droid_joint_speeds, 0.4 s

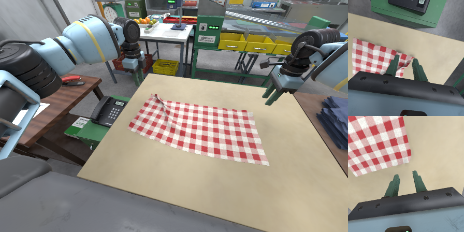R joints 125 32 -89 59 -89 94 -63, 659 -286 116, 0 1 -100, 100 1 0, 35. L joints 126 32 -91 59 92 -94 -64, 659 294 116, 0 1 -100, 100 -1 0, 36. Torso joints 348. Base. Camera 209 17 444, 63 14 -77, 22 -98 0

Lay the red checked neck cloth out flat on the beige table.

[0.00, 0.06, -0.01, 0.22, -0.08, -0.10, 0.32, 0.83, -0.01, 0.11, 0.02, 0.26, 0.00, 0.00, 0.13, 0.31, 0.000, 0.000, 0.000, 0.000]
